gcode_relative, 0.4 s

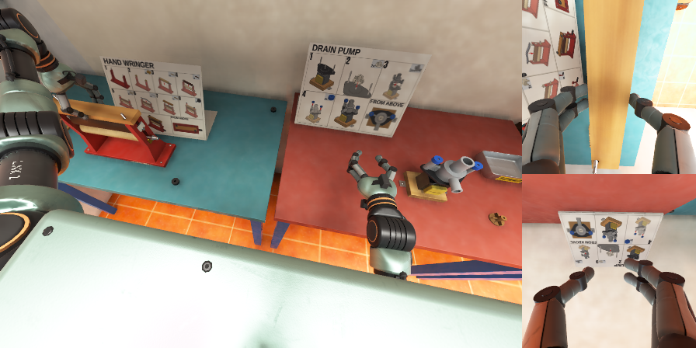R 484 -240 227, 98 1 -20, -3 100 -6, 42, tips 0 -30 146, 12 29 146, -12 29 147. L 504 683 239, 1 0 -100, -100 1 -1, 54, tips 0 36 145, 12 -35 147, -12 -35 147. Base. Camera 117 15 692, 48 9 -87, 19 -98 0

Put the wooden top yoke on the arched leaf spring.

T1 G91 G1 X0.0 Y0.0 Z0.0 A0.0 B0.0 C0.0 S42.2
T2 G91 G1 X12.7 Y-14.2 Z46.7 A1.7 B-2.5 C6.8 S68.3
T2 M100 (thumb) 0.0 7.5 0.1
T2 M100 (index) 0.0 -6.3 0.2
T2 M100 (middle) 0.0 -7.6 0.2
